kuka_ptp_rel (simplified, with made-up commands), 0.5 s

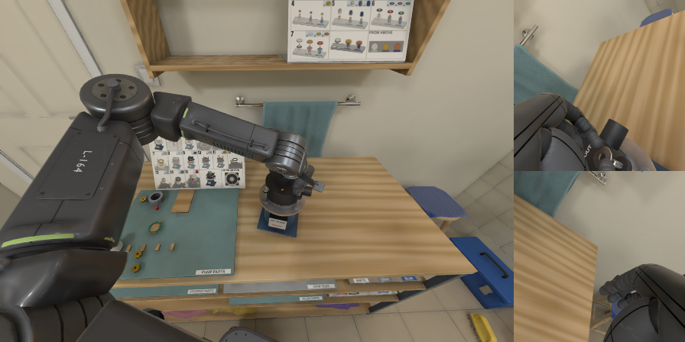R joints 26 107 -4 119 98 -69 29, 419 -385 382, 0 0 -100, 100 0 0, 81, tips 13 -10 103, 18 89 104, 3 90 105, -11 90 102, -24 88 86. L joints 112 28 -110 116 66 -59 76, 491 6 238, 0 0 -100, -93 38 0, 6, tips 16 -25 91, 15 -51 91, 5 -37 54, -9 -36 48, -18 -35 43. Torso joints 715. Base. Head 18 42. Camera 133 24 612, 71 23 -67, 31 -95 0

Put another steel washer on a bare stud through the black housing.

L: PTP_REL {A1 -1.23, A2 -0.01, A3 -0.58, A4 0.08, A5 -1.83, A6 0.35, A7 0.80}
L: GRIP(0.0)
